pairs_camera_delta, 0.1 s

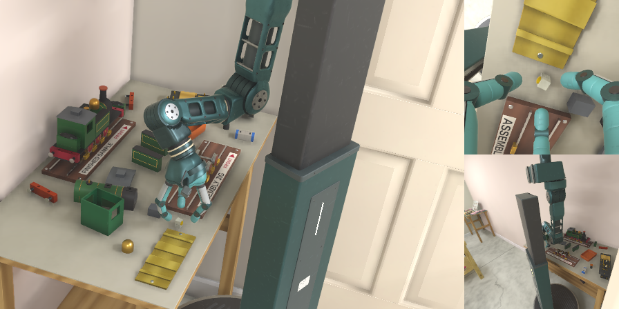R -118 133 1606, -12 84 52, -89 -33 32, 51, tips 0 -34 152, 29 17 152, -29 17 152. Base. Camera 1013, 12 -84 -52

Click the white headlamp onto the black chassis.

position x=+2 y=+1 z=-1 rotation rx=+0.2 ry=-0.1 rz=+0.2 grip=+1 thumb thumb_x=+0 thumb_y=-1 thumb_z=+0 index index_x=+0 index_y=+1 index_z=+0 middle middle_x=+0 middle_y=+0 middle_z=+0 | base forward=+1 left=+0 turn_left=-0.1
